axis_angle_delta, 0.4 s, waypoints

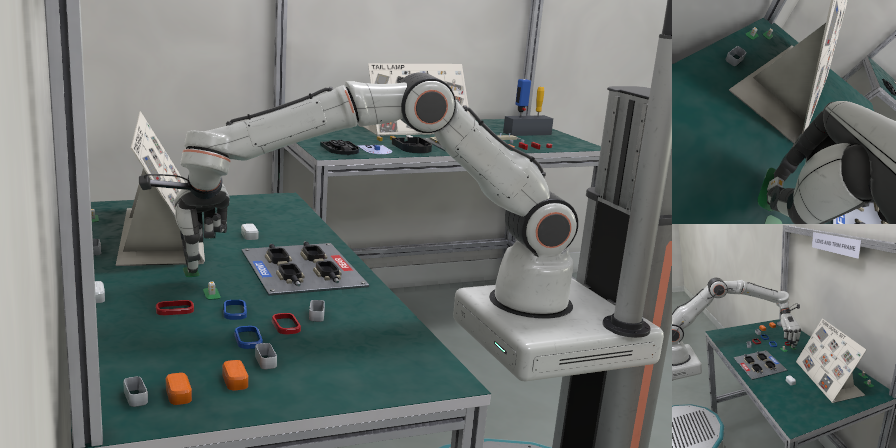R 732 -224 858, -1 0 -100, -6 -100 0, 0, tips 21 51 176, 23 81 178, 9 62 95, -14 58 84, -30 58 76. Base. Camera 965 1349 1459, -31 -90 -31, -95 31 4

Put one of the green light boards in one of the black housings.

position: -9.5 0.0 0.0; rotation: 0.47 0.87 0.14 0.2; thumb: 0.1 1.2 -0.4; index: 0.2 -1.3 -0.4; middle: 0.0 0.1 -0.5; ring: -0.1 0.2 -0.5; little: 0.0 0.1 -0.4
base: 0.0 0.0 0.0
